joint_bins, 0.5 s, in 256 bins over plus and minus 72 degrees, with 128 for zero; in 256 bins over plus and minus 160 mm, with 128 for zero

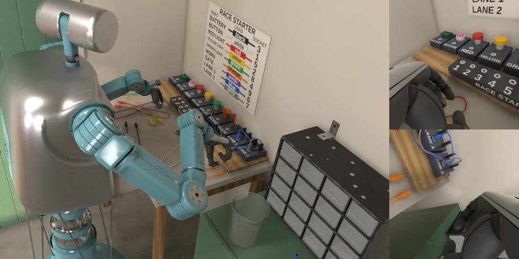R joints 50 32 -54 117 12 -103 35, 502 -199 134, 7 -42 -91, 99 16 0, 12, tips 18 28 107, 17 66 108, 6 44 75. L joints 12 25 -9 121 0 -87 88, 500 299 90, 41 -31 -85, -49 -87 8, 12, tips 17 -28 107, 17 -66 108, 6 -44 74. Torso joints 317. Base. Camera -137 -1006 994, 44 69 -58, 87 -48 9

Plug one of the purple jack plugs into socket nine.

128 128 128 128 128 128 128 31 128 128 128 128 128 128 128 128 128 129 124 134 110 95 124 164 33 128 128 128 128 128 128 128 128 128 128 128 128 128
